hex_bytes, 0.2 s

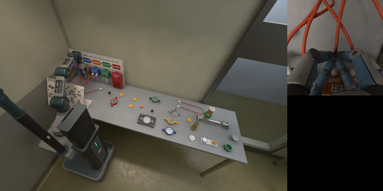R -641 1005 1208, 2 100 6, -50 -4 86, 9, tips 0 -14 158, 15 0 157, 0 14 159, -15 0 157. Base. Camera 1183, 5 75 67, 100 -6 0

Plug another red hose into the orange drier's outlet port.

7BD83A8097FE7F780EFFF8007BC83885F80085F80085D85F7A9800852800800800
